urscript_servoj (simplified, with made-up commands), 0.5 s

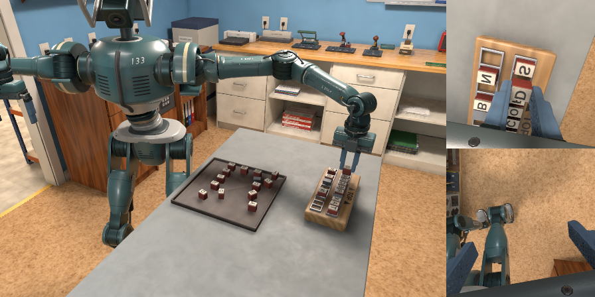R joints 110 85 -84 138 -69 106 -124, 270 -310 1076, 0 0 -100, 0 -100 0, 110. L joints 44 97 -59 58 -79 80 118, 262 738 942, -1 1 -100, 41 91 0, 23. Torso joints 402. Base. Camera 1124 431 1488, -86 -8 -50, -9 100 -1
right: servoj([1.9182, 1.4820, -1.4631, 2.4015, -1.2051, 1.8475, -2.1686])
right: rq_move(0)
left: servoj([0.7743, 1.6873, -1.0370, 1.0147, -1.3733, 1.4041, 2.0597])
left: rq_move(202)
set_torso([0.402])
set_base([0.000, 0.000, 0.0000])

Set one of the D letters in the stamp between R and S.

left: servoj([0.7470, 1.6676, -1.0813, 0.9991, -1.3380, 1.3415, 2.0567])
left: rq_move(223)
